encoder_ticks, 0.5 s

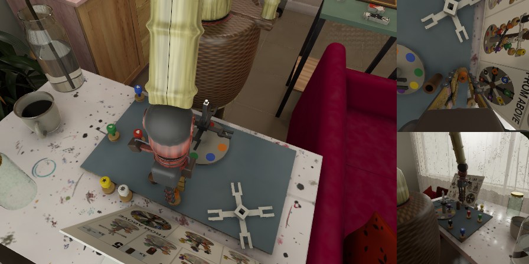R joints -19 32 30 92 0 26 -80, 565 184 73, 1 0 -100, 99 16 1, 24. Torso joints 262. Camera 783 330 680, -55 -23 -80, -45 89 5
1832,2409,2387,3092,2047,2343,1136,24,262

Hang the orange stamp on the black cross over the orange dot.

1827,2386,2384,3108,2046,2353,1145,19,262
